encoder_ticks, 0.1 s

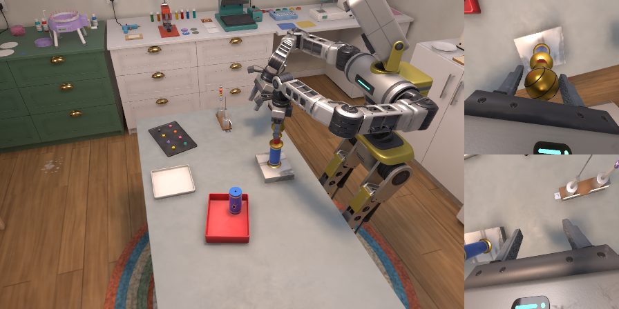R joints 87 71 -86 125 -112 77 -121, 441 -280 984, 43 -2 -90, -5 -100 0, 76. L joints 98 9 -92 86 -83 90 -134, 430 -29 1004, 0 0 -100, -51 -86 0, 66. Torso joints 418. Base. Camera 906 973 1787, -21 -74 -64, -96 28 0
3034,2855,1067,3472,768,2928,672,76,3159,2147,1003,3024,1108,3068,525,66,418,0,0,2048

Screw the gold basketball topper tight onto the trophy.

3034,2855,1066,3471,768,2928,673,76,3167,2146,993,3023,1116,3062,842,66,418,0,0,2048
